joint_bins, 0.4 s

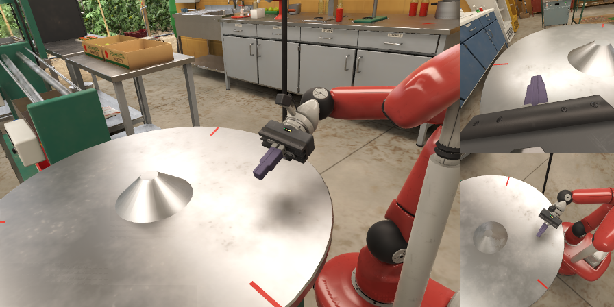R joints -59 -27 -12 113 53 52 107, 207 340 937, -8 92 -37, 99 13 10, 0. Torso joints 173. Camera -202 722 1292, 70 -53 -48, -64 -77 -8

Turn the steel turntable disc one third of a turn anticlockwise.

151 161 190 98 89 103 203 0 128
